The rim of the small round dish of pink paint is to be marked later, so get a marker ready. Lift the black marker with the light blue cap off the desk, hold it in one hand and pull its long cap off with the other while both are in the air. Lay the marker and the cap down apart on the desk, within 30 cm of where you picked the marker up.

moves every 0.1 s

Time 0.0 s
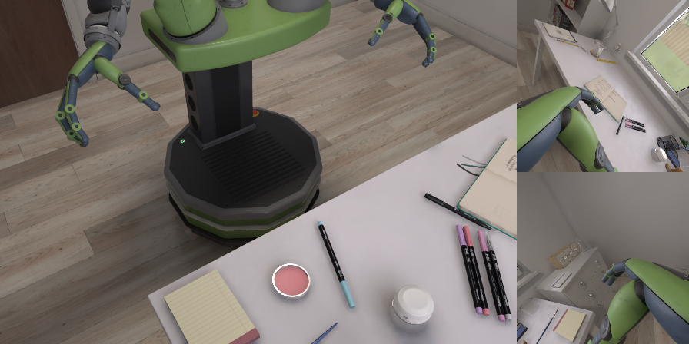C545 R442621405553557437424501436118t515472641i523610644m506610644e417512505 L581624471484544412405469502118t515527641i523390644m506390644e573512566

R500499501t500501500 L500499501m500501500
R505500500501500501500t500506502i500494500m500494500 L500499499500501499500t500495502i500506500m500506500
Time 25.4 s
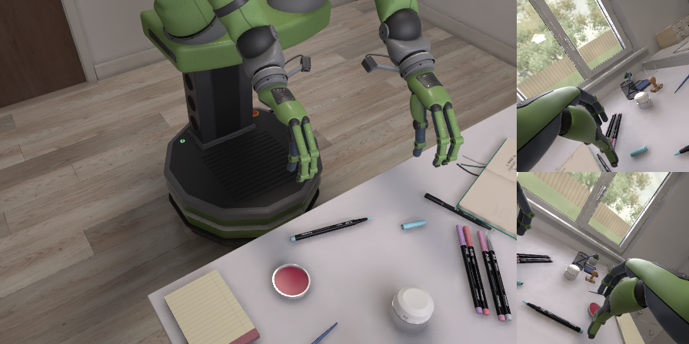C545 R521642397513590458528456414055t515506646i523576644m506576644e452528466 L583642406513590458472544586055t515494646i523424644m506425644e553539520

hold
hold
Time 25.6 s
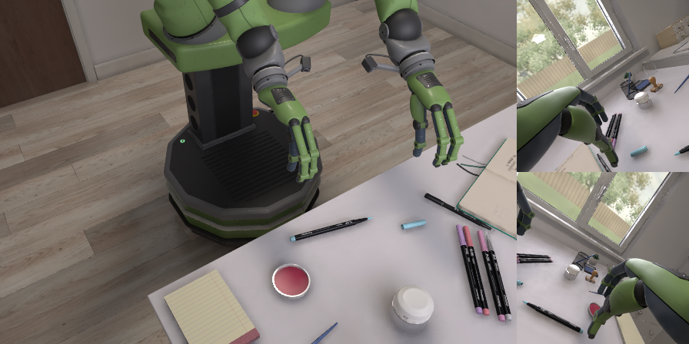C545 R521642397513590458528456414055t515506646i523576644m506576644e452528466 L583642406513590458472544586055t515494646i523424644m506425644e553539520

hold
hold
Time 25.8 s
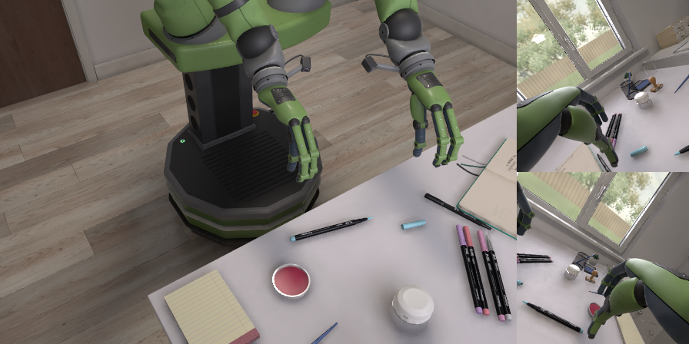C545 R521642397513590458528456414055t515506646i523576644m506576644e452528466 L583642406513590458472544586055t515494646i523424644m506425644e553539520

done
